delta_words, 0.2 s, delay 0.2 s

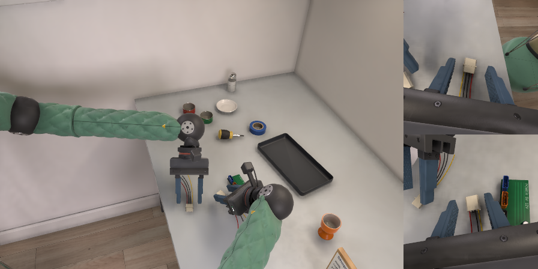R 73 777 588, -52 61 59, 75 0 66, 44. L -31 777 565, 0 73 -69, -100 0 0, 50. Camera 804, 0 68 74, 100 -1 0

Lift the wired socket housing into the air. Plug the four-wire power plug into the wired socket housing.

R left 2 down 12 away 3 tipaway 0 L down 12 near 4 tipaway 0
